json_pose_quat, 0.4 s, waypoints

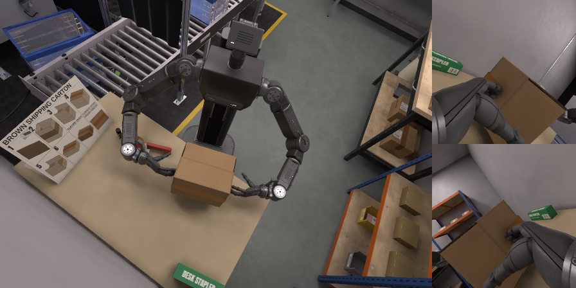R 468 -159 938, -49 86 -13, 85 51 15, 81, tips 13 -11 103, 18 86 105, 4 86 106, -11 90 102, -23 86 86. L 469 160 939, -49 -86 -13, -85 51 -16, 81, tips 12 10 103, 18 -90 104, 3 -93 104, -11 -90 102, -24 -88 86. Base. Camera 899 -40 1972, -50 5 -87, -21 96 18
{"right": {"position": [0.468, -0.159, 0.938], "rotation": [0.542, -0.327, -0.678, -0.373], "gripper": 0.081, "thumb": [0.013, -0.011, 0.103], "index": [0.018, 0.086, 0.105], "middle": [0.004, 0.086, 0.106], "ring": [-0.011, 0.090, 0.102], "little": [-0.023, 0.086, 0.086]}, "left": {"position": [0.469, 0.160, 0.939], "rotation": [0.543, 0.325, -0.677, 0.376], "gripper": 0.081, "thumb": [0.012, 0.010, 0.103], "index": [0.018, -0.090, 0.104], "middle": [0.003, -0.093, 0.104], "ring": [-0.011, -0.090, 0.102], "little": [-0.024, -0.088, 0.086]}, "base": [0.000, 0.000, 0.000]}

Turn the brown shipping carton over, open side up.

{"right": {"position": [0.466, -0.152, 0.944], "rotation": [0.694, -0.434, -0.479, -0.317], "gripper": 0.080, "index": [0.018, 0.089, 0.105], "middle": [0.003, 0.098, 0.104]}, "left": {"position": [0.468, 0.153, 0.944], "rotation": [0.697, 0.434, -0.474, 0.319], "thumb": [0.013, 0.011, 0.103], "index": [0.018, -0.089, 0.104], "middle": [0.004, -0.098, 0.104], "little": [-0.024, -0.087, 0.086]}}
